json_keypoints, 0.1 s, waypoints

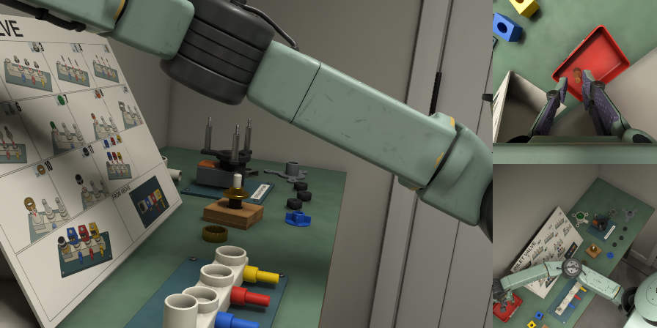R 758 341 99, 0 0 -100, 70 71 0, 25. Base. Camera 409 593 261, 19 -96 -21, -97 -22 10
{"arm": {"points": [758.1, 341.4, 218.6, 742.3, 325.1, 98.6, 774.3, 357.3, 98.6]}, "base": [0.0, 0.0, 0.000]}

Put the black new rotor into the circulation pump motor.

{"arm": {"points": [697.1, 338.1, 248.6, 681.5, 321.7, 128.5, 713.5, 353.9, 128.6]}, "base": [0.1, 0.5, 0.000]}
